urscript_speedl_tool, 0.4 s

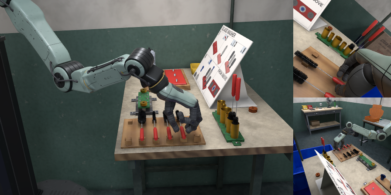R 96 455 853, 2 100 0, 100 -2 2, 18, tips 19 37 148, 31 75 150, 8 74 150, -14 48 80. Base. Camera 1349, -2 38 93, 100 5 0

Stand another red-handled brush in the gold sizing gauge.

speedl(in_tool([0.000, -0.001, 0.011, 0.01, 0.01, 0.00]), a=5)
rq_move(233)
set_thumb([0.000, 0.008, 0.000])
set_index([0.000, -0.011, 0.000])
set_middle([0.000, -0.007, 0.000])
set_ring([0.000, 0.000, 0.000])
set_base([0.000, 0.000, 0.000])
